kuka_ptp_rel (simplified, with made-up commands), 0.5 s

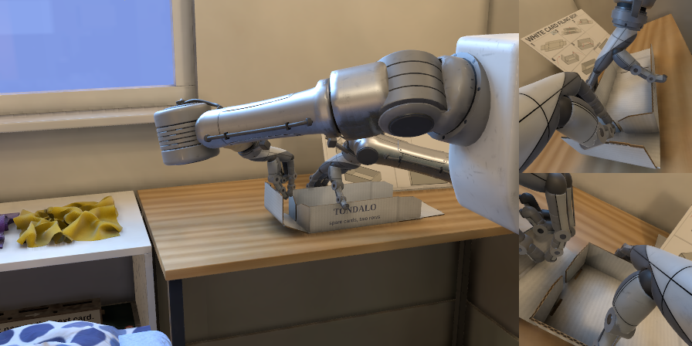R joints 49 7 -52 87 20 -80 71, 658 125 808, -10 25 -96, 99 4 -9, 104, tips 6 -39 116, 26 137 117, 7 135 119, -11 139 112. L joints 51 62 -55 97 104 -46 -25, 655 227 849, -7 -23 -97, -52 84 -16, 0, tips 17 -42 132, 18 -57 133, 7 -47 79, -11 -44 70. Torso joints 675. Base. Camera -709 713 1305, 92 -28 -27, -29 -96 -1

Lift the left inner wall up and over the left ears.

R: PTP_REL {A1 -0.03, A2 0.00, A3 -0.02, A4 -0.03, A5 -0.02, A6 0.06, A7 0.00}
R: SET_index({index_x -1.5, index_y -0.4, index_z 0.1})
L: PTP_REL {A1 -2.20, A2 -2.22, A3 -1.37, A4 -3.40, A5 0.24, A6 1.94, A7 -4.31}
L: GRIP(5.0)
L: SET_thumb({thumb_x 1.0, thumb_y -0.3, thumb_z 0.0})
